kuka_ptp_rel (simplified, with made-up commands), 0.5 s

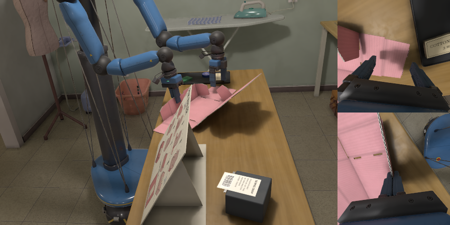R joints -27 10 94 -4 -95 -66, 492 -23 51, 19 1 -98, -98 -3 -19, 6. L joints 6 19 83 3 -100 -5, 553 255 51, 4 -5 -100, -1 100 -5, 94. Torso joints 770. Base. Camera 1402 -1095 749, -59 65 -48, 77 63 -10

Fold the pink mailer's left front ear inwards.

R: GRIP(0.2)
L: PTP_REL {A1 0.02, A2 0.52, A3 -1.00, A4 0.00, A5 0.48, A6 -0.05}
